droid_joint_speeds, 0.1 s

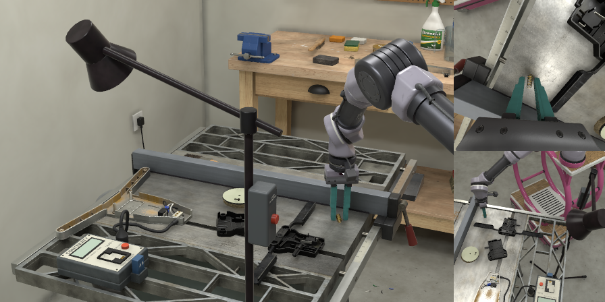R joints 75 62 -25 75 15 57 -13, 235 -794 15, 0 0 -100, 94 -33 0, 20. Camera 1037 623 877, -30 -87 -39, -94 34 -2

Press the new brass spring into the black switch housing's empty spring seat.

[0.00, 0.00, 0.00, 0.00, 0.00, 0.00, 0.00, 1.00]
